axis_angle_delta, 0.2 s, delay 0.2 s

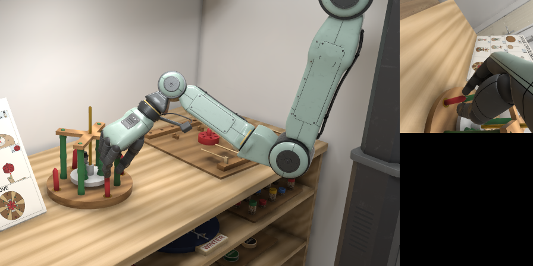R 475 322 98, 32 9 -94, -6 100 7, 9, tips 18 37 148, 21 77 150, 8 54 77, -13 51 69. Base. Camera -594 1102 726, 66 -66 -36, -69 -72 7

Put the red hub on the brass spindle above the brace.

position: -0.9 -9.8 2.3; rotation: -0.02 0.28 -0.96 23.1; gripper: 3.4; thumb: 0.2 -1.9 0.0; index: -0.1 1.7 -0.1; middle: 0.0 -0.1 1.0; ring: 0.0 -0.2 0.9
base: 0.0 0.0 0.0
